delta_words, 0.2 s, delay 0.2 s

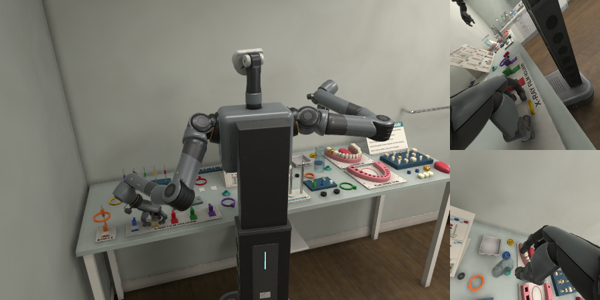R 485 573 1672, -1 100 0, 22 0 98, 17, tips 17 23 124, 26 69 125, 6 44 75, -13 40 67. L -360 894 1242, 2 100 4, -94 3 -35, 18, tips 17 -22 107, 26 -70 109, 6 -44 64, -13 -41 58. Base. Camera 1754, -2 40 92, 100 4 0

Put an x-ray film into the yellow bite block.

R left 1 away 1 close 1t500499500i500499500m500500500r500500500 L left 1 down 2 away 1 tipaway 0 open 3t500503500i500498500m500500501r500500500 B500500500
